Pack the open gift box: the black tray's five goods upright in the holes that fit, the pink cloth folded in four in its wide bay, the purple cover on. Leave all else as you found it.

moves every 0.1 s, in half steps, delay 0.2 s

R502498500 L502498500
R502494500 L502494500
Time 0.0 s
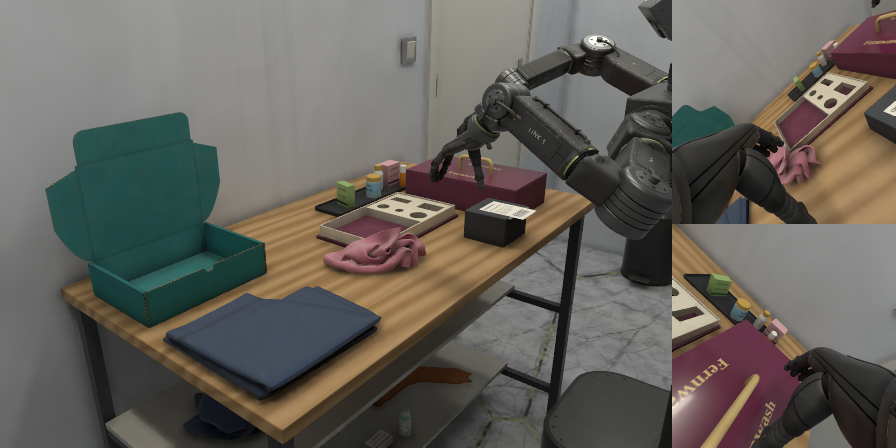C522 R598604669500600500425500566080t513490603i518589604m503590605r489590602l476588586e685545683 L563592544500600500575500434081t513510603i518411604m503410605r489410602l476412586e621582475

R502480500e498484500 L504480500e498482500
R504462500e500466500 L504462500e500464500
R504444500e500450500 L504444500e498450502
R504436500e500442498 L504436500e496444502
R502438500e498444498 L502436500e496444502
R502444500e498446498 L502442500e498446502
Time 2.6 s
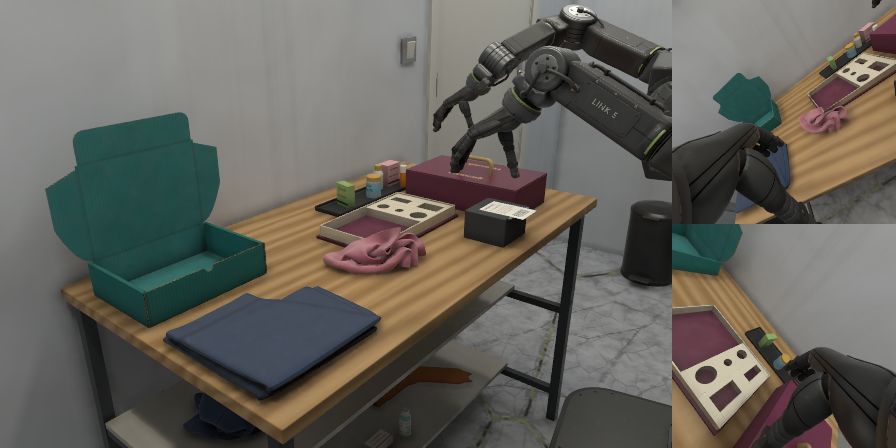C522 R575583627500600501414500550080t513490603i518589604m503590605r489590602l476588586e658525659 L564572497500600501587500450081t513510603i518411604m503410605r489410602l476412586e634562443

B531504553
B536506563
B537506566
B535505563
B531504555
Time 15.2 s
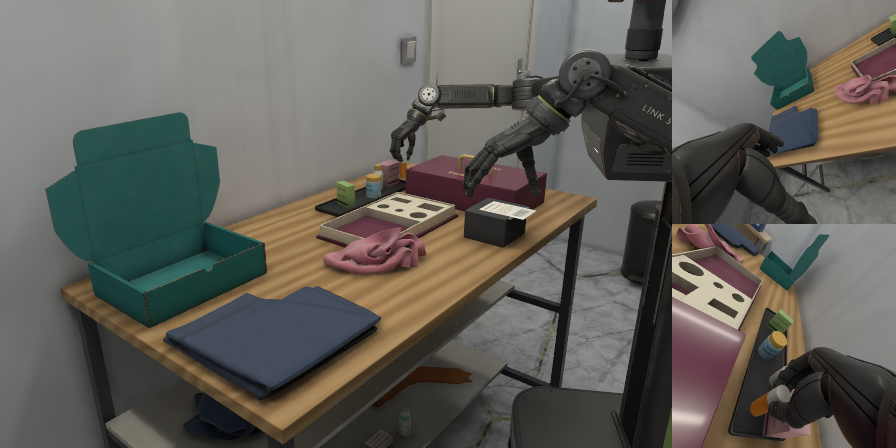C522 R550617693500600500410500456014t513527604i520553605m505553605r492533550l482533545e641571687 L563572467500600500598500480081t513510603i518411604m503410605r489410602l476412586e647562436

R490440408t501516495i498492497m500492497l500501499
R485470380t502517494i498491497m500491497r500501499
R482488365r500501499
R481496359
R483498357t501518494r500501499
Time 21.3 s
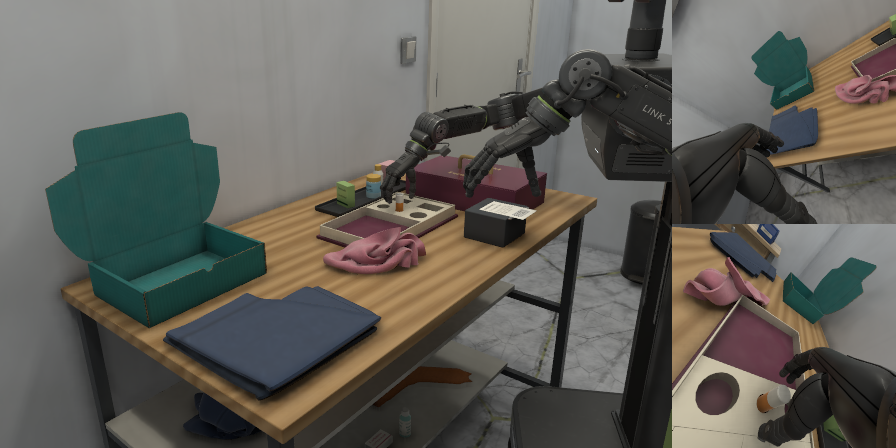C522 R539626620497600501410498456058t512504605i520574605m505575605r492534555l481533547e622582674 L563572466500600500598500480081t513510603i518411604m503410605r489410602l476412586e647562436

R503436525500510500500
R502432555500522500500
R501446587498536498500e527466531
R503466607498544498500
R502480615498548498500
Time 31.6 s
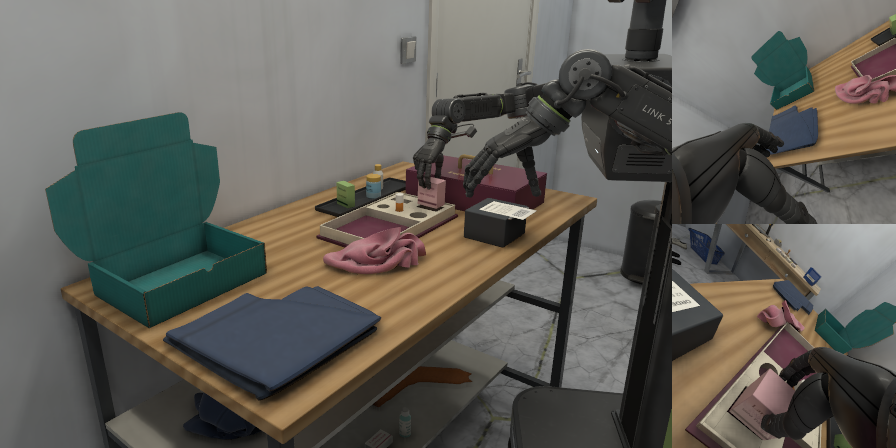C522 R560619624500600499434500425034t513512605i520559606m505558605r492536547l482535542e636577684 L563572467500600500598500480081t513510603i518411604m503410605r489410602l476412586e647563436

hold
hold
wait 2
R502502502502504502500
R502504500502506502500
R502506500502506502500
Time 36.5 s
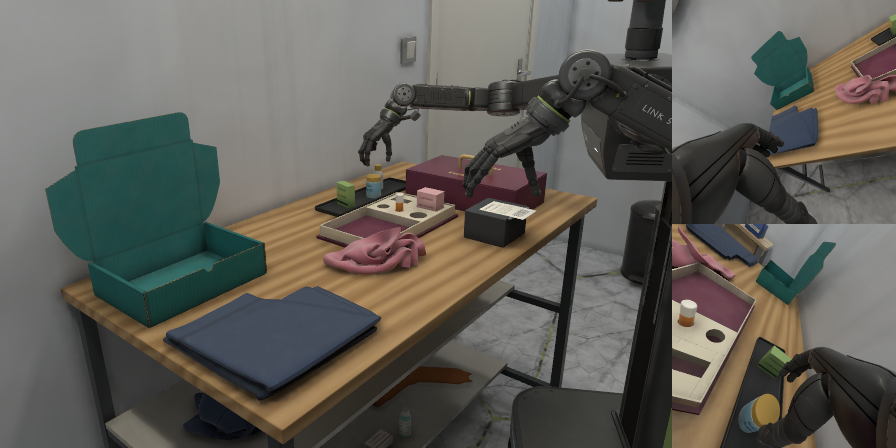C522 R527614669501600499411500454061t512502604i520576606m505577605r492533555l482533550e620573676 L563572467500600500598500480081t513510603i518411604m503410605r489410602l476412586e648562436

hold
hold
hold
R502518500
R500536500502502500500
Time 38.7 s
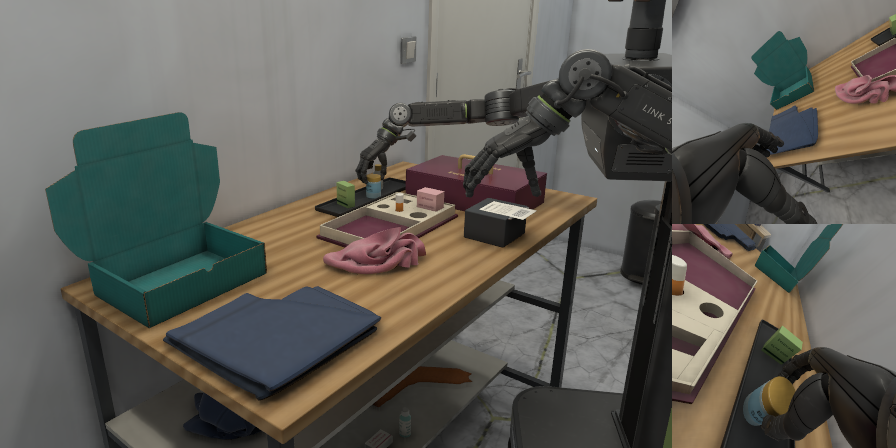C522 R525629670499600500410500457043t513512604i520567605m505569605r492533555l482533550e618579672 L563572467500600500598500480081t513510603i518411604m503410605r489410602l476412586e648562436

Ri500501500m500495500
Rt500504500i499498500m500499500
Rt501513499i499495500m500498499r500501498l500500499
Rt501520497i499491499m500494498r500500497l500500498
Rt501516497i500493499
Rt501516497i499491498m500492498r500500498l500500498
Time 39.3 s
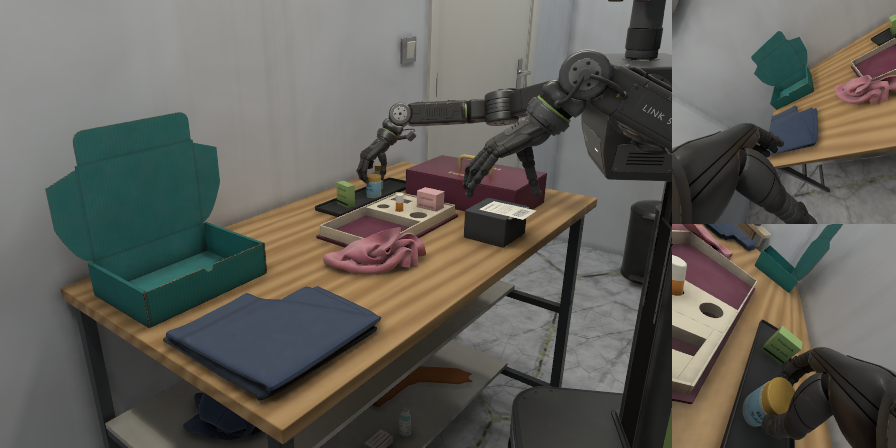C522 R525628670499600500410500457038t513513604i520564605m505564605r492534555l482533550e618579672 L563572467500600500598500480081t513510603i518411604m503410605r489410602l476412586e648562436

R502486500t501516497i499490498r500500498l501500498
R502458500t501517497r500500498
R502426500m499492498r500500498l500500498e500464516
R502402498r500500498
R505392487t502518496m500491498r500500498l500500498
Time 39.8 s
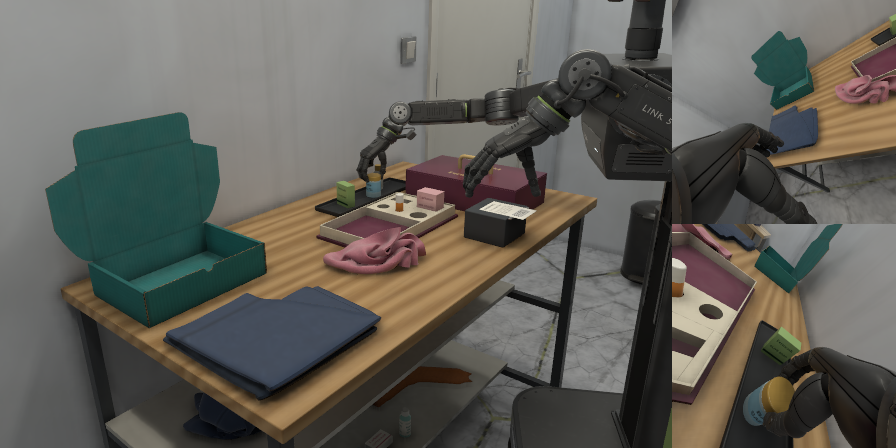C522 R525627670500600500410500457036t513514604i520564605m506564605r492534551l483533546e618578673 L563572467500600500598500480081t513510603i518411604m503410605r489410602l476412586e648562436

R513392469498498498500r500501498l500501498
R524412442
R540444412
R550474389
R558492375500500500500t501518496r499501499l500501499
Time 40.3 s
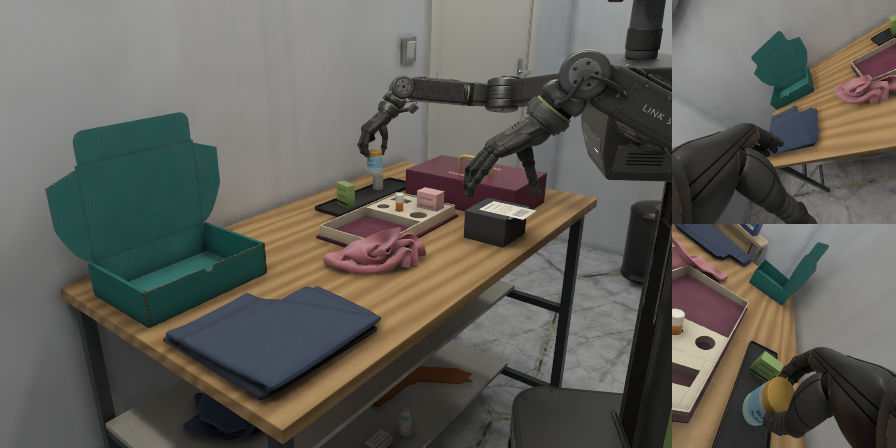C522 R526606666500600500410500456036t513515604i520564605m505563605r492534548l482534543e620570677 L563572467500600500598500480081t513510603i518411604m503410605r489410602l476412586e648562436

R558498371
R558500367e506504503
R558500367e498504498
R558500369e491506493
R558506371e481512486
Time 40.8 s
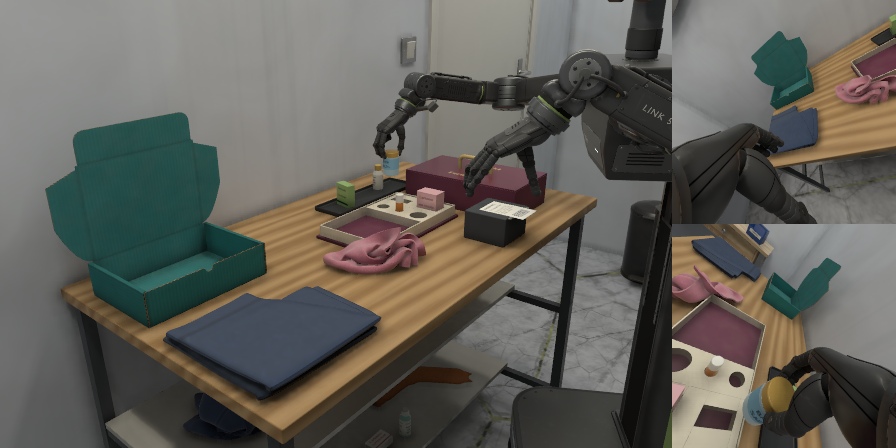C522 R536603641500600501410500457036t513515604i520564605m505563605r491535547l482535543e625570680 L563572467500600500598500480081t513510603i518411604m503410605r489410602l476412586e648562436

R555516377
R547534394
R535558421
R523572450
R513576475
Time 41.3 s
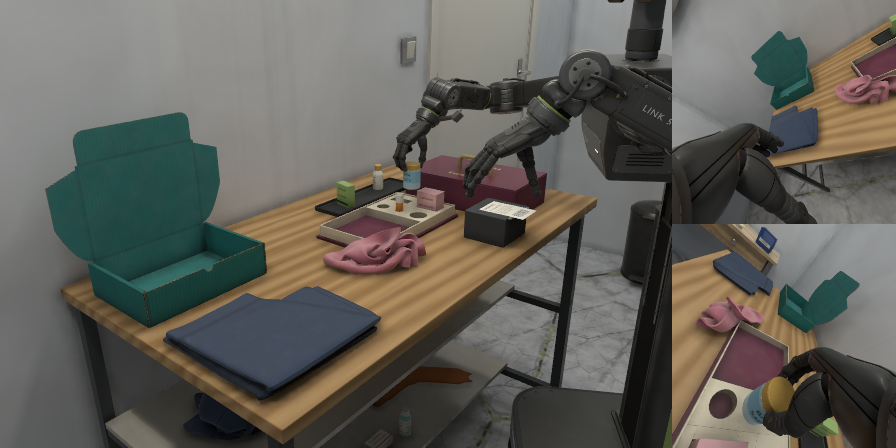C522 R547605615500600501410500456036t513515604i520564605m505563605r491535547l482535543e622573677 L563572466500600500598500480081t513510603i518411604m503410605r489410602l476412586e647563436

R509560491
R504538498
hold
hold
R502500502
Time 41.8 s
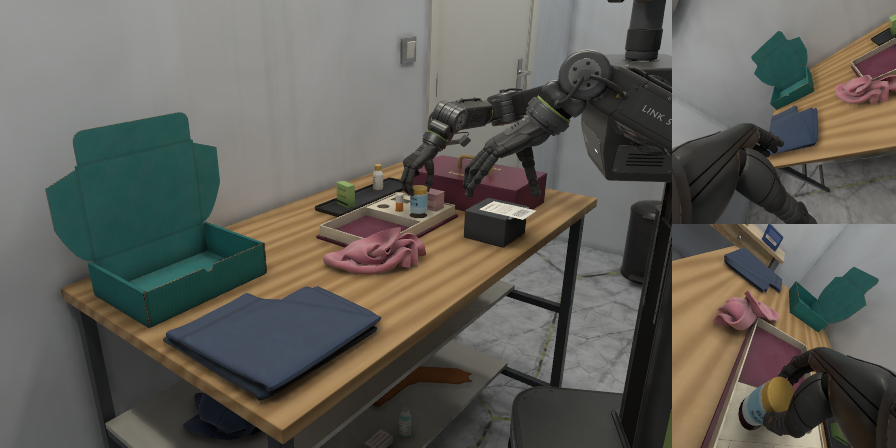C522 R550619609500600500410500456036t513515604i520564605m505563605r491535547l482535543e622580675 L563572467500600500598500480081t513510603i518411604m503410605r489410602l476412586e647563436

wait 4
R504498502
hold
hold
hold
R504500504500500502500
R503500506502500504500
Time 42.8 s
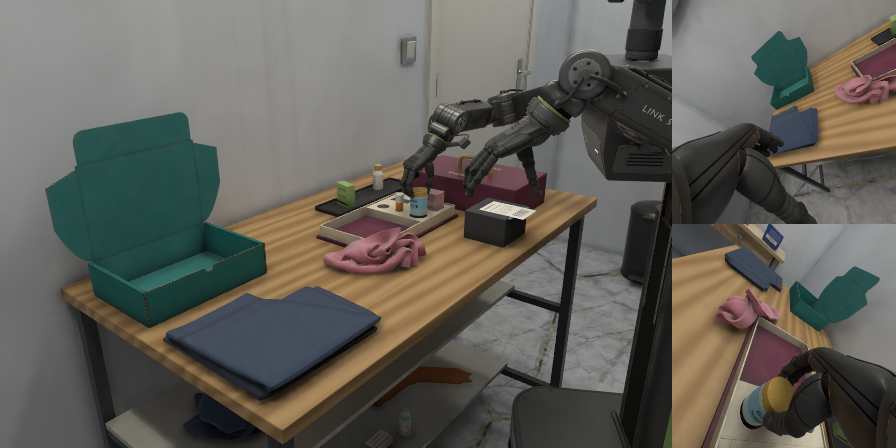C522 R550620609500600500410500456036t513515604i520564605m505563605r491535547l482535543e622580675 L563572466500600500598500480081t513510603i518411604m503410605r489410602l476412586e647563436

hold
hold
hold
R502500500
hold
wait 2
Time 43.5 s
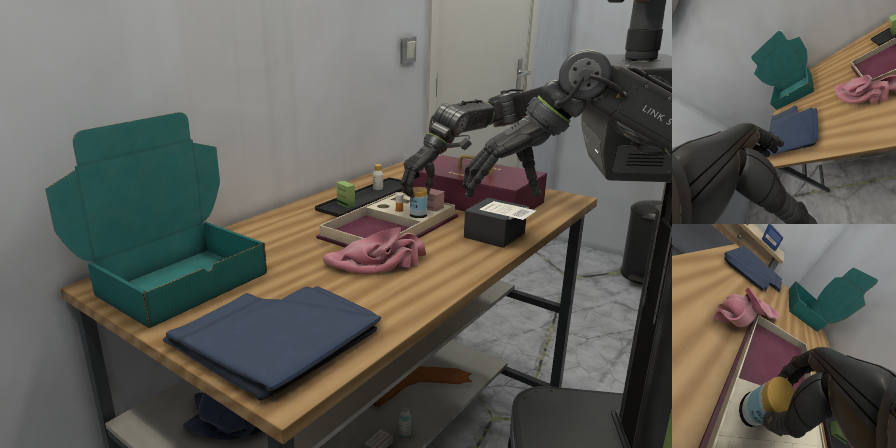C522 R550620610498600501410499456036t513515604i520564605m505563605r491535547l482535543e623580675 L563572466500600500598500480081t513510603i518411604m503410605r489410602l476412586e647563436

hold
R504500500500500502500
R504504500
R504508500
R502510500
R502512502
R502516502
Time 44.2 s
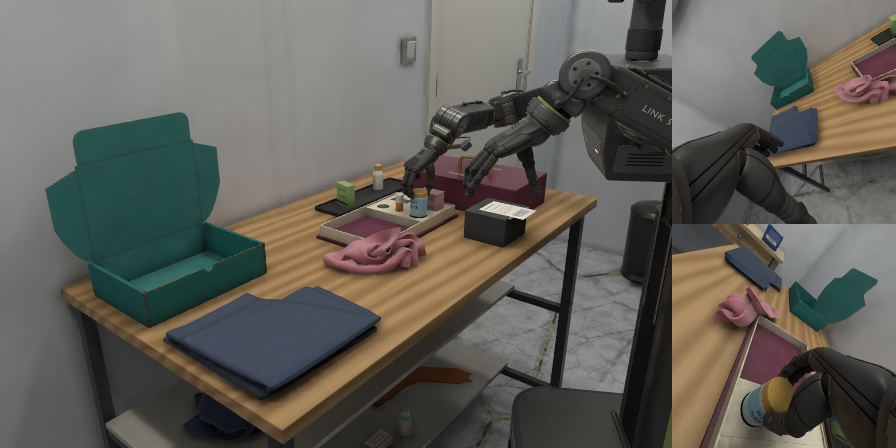C522 R551621610498600501410498456036t513515604i520564605m505563605r491535547l482535543e623581675 L563572466500600500598500480081t513510603i518411604m503410605r489410602l476412586e647563436

R504520502
R504522500
R502520500
R502516500
R502510502
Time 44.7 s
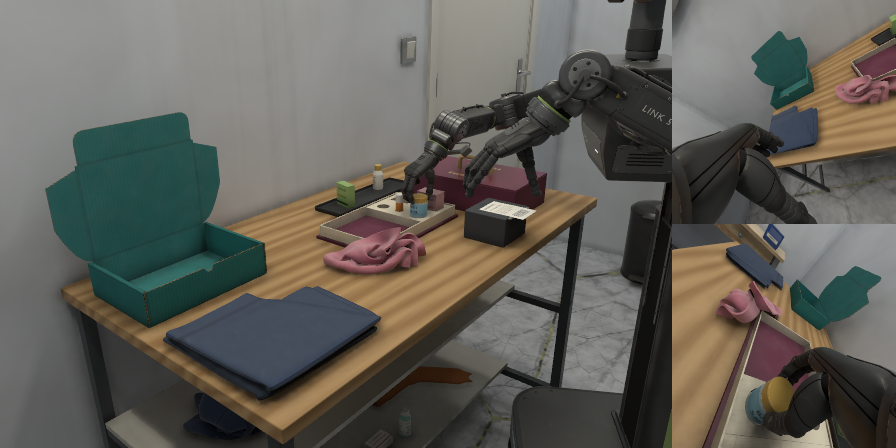C522 R551625610498600501410498456036t513515604i520564605m505563605r491535547l482535543e624583675 L563572466500600500598500480081t513510603i518411604m503410605r489410602l476412586e647563436

hold
hold
hold
R502500500t500514497i499493499m500494498r500501500
Rt500505500i500498500m500498500
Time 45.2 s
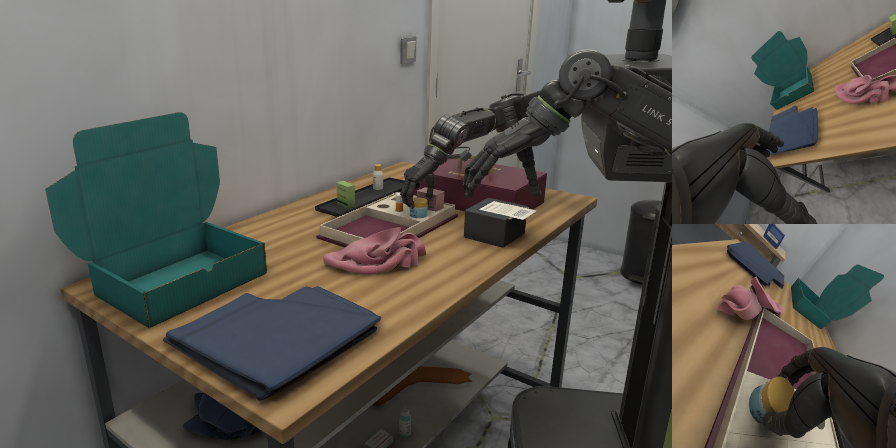C522 R551627610497600501410498456036t513515604i520564605m505563605r491535547l482535543e624584675 L563572466500600500598500480081t513510603i518411604m503410605r489410602l476412586e647563436

Rt500499500i500501500m500501500r500499500
Rt500499500i500501500m500501500r500499500
Rt500498500i500502500m500502500
Rt500498500i500502500m500502500
Rt501494500i500505500m500506500r500500501l500500501
Rt500494500i500505500m500506500r500499503l500499503
Rt500496500r500501504l501497504
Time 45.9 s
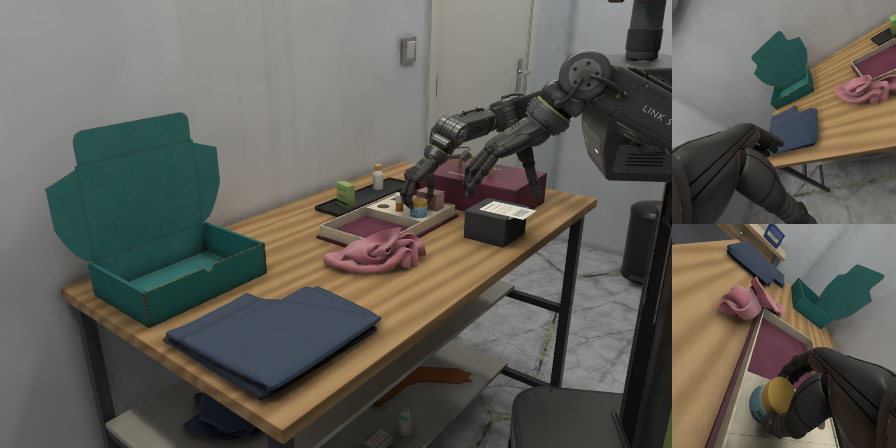C522 R551627610498600501410498456042t512512605i520567605m505566606r491535547l482535542e624584675 L563572466500600500598500480081t513510603i518411604m503410605r489410602l476412586e647563436

Rr500499505l500499503
R502494502
R500470504r500500503l500500501
R493444509r500500502l501500501
R469432531506498503500r500500502l501500501
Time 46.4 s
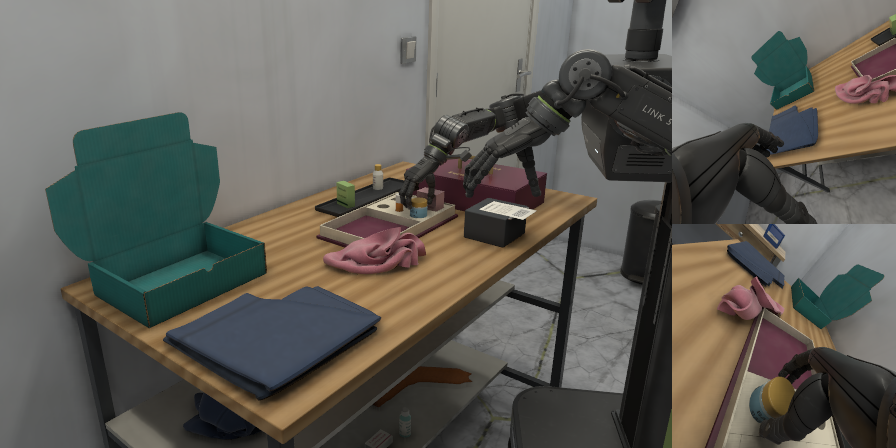C522 R551627610498600501410498456052t513506605i520571605m506572606r492534553l481533547e624584675 L563572466500600500598500480081t513510603i518411604m503410605r489410602l476412586e647563436

R442436556512494505500l500500501e478456502
R418456576517492508500l500500501e472458497
R406472589519492508500l500500501
R401484594521492510500l500500501
R399490596521492510500l500500501
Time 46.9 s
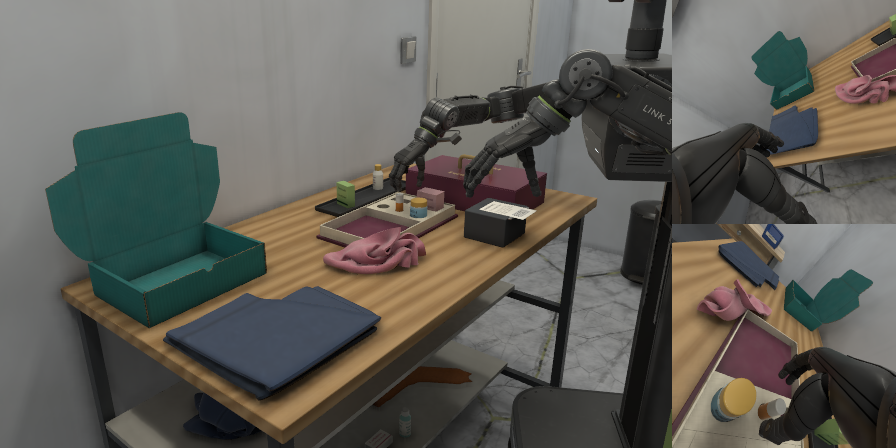C522 R542616617495600506411499454052t513506605i520571605m506572606r492534555l482533548e621577675 L563572466500600500598500480081t513510603i518411604m503410605r489410602l476412586e647562436

R397494596523492512500
R397496596523492512500
R399498596523492514500l501500501
R404502592523492514500i500501500
R421510576519494514500
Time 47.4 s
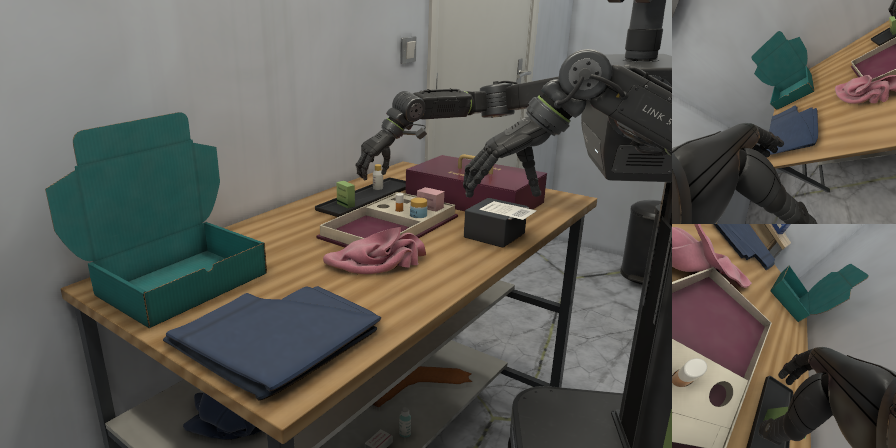C522 R521614637488597520414500448052t513506605i520571605m506572606r492534555l482533549e613573671 L563572467500600500598500480081t513510603i518411604m503410605r489410602l476412586e647563436

R442516556515496510500
R466514535509498507500
R484508518
hold
hold
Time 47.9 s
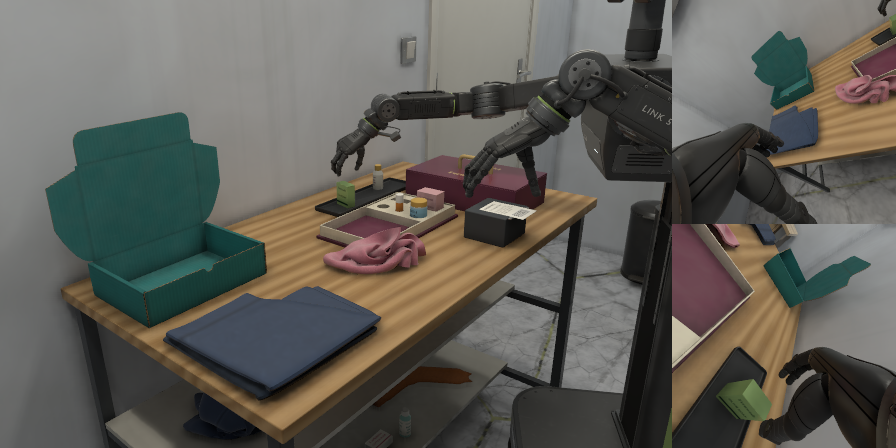C522 R504616652481593530417501445053t513506605i520572605m506572606r492534555l482533550e605572662 L563572467500600500598500480081t513510603i518411604m503410605r489410602l476412586e647563436

hold
R502500500
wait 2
R502518500500498502500t500505500i500495500m500496500
R504538500i499497500m500497499
R504552500t500501500i500498500m500498500
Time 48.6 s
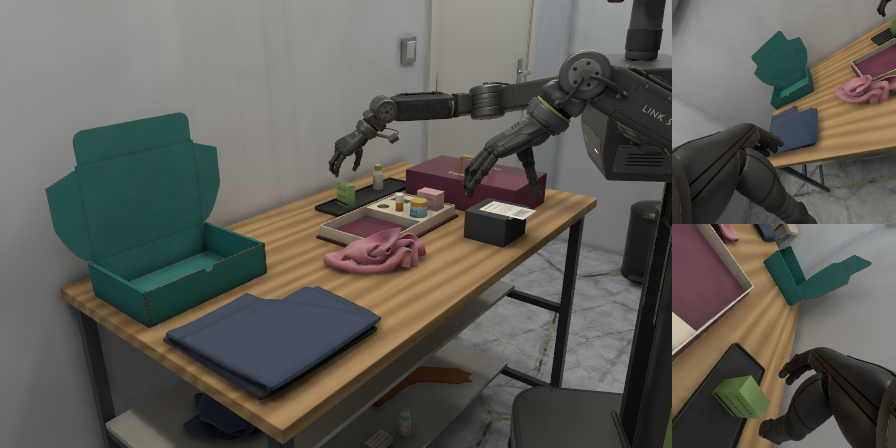C522 R504616653479593531417500445053t513506605i520572605m506572606r492534555l482533550e605572662 L563572466500600500598500480081t513510603i518411604m503410605r489410602l476412586e647563436

R504552500t500502500i500498500m500498500
R502546500t500509499i500495499m500495499r500500499l500500499
R502540500t500503500i500498500m500498500r501500500l500499500
R502526500t500499500i500501500m500501500r500500501
Rt500496500r500500501
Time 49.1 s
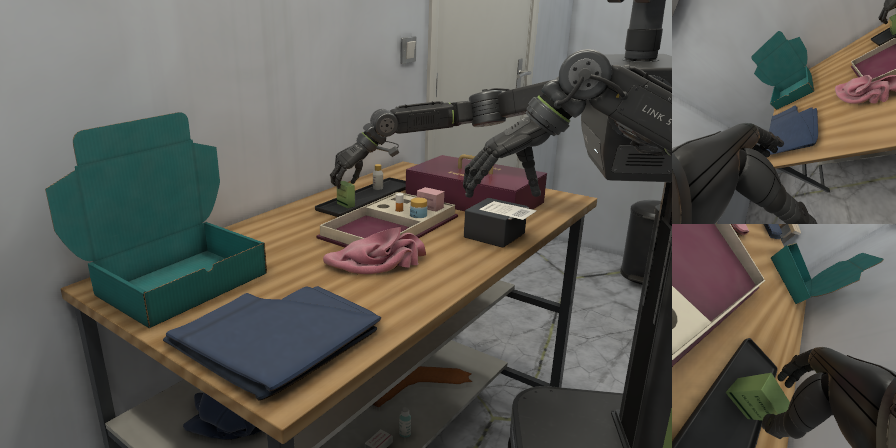C522 R504626652479593531417500444038t513515604i520566605m505566605r492534555l482533550e605577660 L563572467500600500598500480081t513510603i518411604m503410605r489410602l476412586e647563436

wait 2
Rl500501500
hold
Rt500505500i500495500m500495500
hold
Rt500505500i500495500m500495500
Rt500504500i500495500m500495500
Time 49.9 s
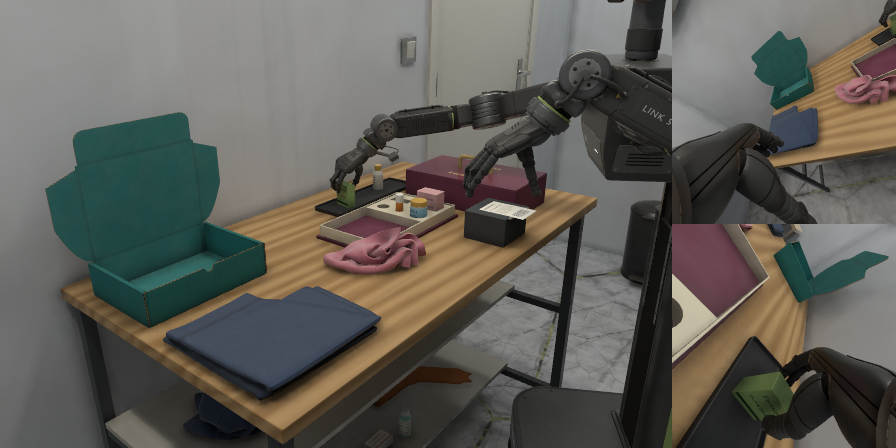C522 R504629652479593531417500444042t513512604i520567605m505567605r492534556l482533550e604578659 L563572466500600500598500480081t513510603i518411604m503410605r489410602l476412586e647563436

Rt500504500i500496500m500495500
Ri500495500m500495500
Rt500504500i500496500m500495500
Rt500504500i500496500m500495500
Rt500501500i500495500m499500500
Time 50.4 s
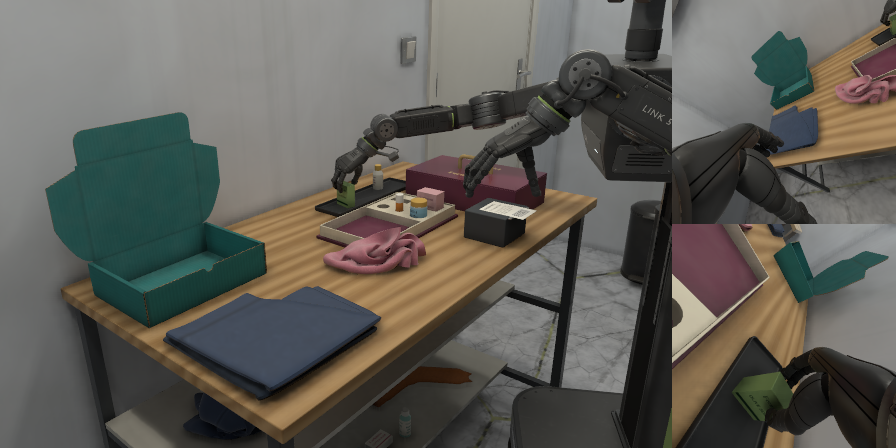C522 R504629652479593531417500444027t513519604i520559605m505558605r492534556l482533550e604578659 L563572466500600500598500480081t513510603i518411604m503410605r489410602l476412586e647563436

Rt500503499i500499499m500499499
Rt501511498i499496499m500495498r500500498l500500498
Rt501518495i499494498m500492497
Rt502518495i499492498r500500497l501500498
Ri499491498m499491497l501500498
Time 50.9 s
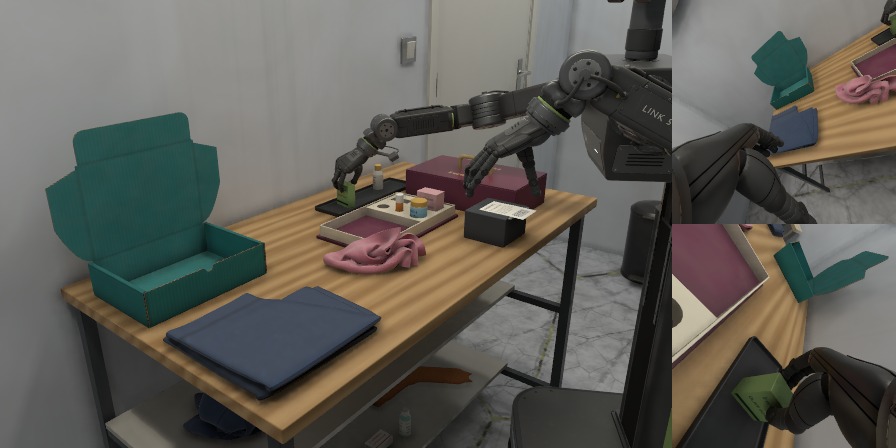C522 R504629652479593531417500444023t513521604i520556605m505556605r492534555l482533550e604578659 L563572466500600500598500480081t513510603i518411604m503410605r489410602l476412586e647563436

R504486500r500500498
R504460500r500500498l500500498e499474512
R514436498500498500500t501517495m500491497r500500498l500500498e509468527
R535420490500494500500
R566430481500490500500r500500498l500500498
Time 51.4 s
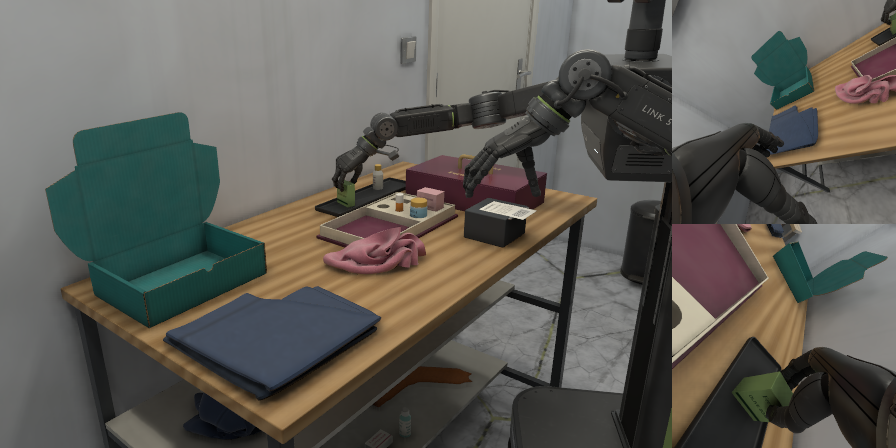C522 R504627652479593531417500444021t513522604i520555605m505555605r492534552l483533547e605577660 L563572467500600500598500480081t513510603i518411604m503410605r489410602l476412586e647563436

R595452474500484500500
R616476468500480498500
R627492463498476498500r500501498l500501499
R629500461498476498500
R627506463498476498500
